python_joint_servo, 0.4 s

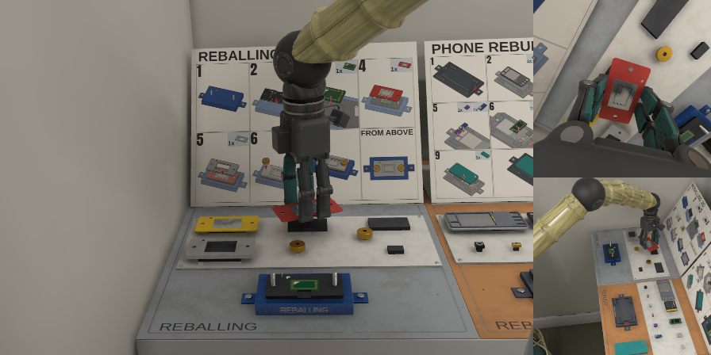R joints 126 -4 28 75 -25 -56 117, 861 49 58, 1 -1 -100, -99 -13 -1, 56. Torso joints 491. Camera -69 269 487, 91 -15 -37, -18 -98 -4
arm.servo_j([2.198, -0.063, 0.487, 1.317, -0.444, -0.973, 2.049])
arm.gripper.move(0.056)
torso.move(0.491)

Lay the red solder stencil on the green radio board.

arm.servo_j([2.206, 0.045, 0.661, 1.486, -0.677, -0.971, 1.365])
arm.gripper.move(0.050)
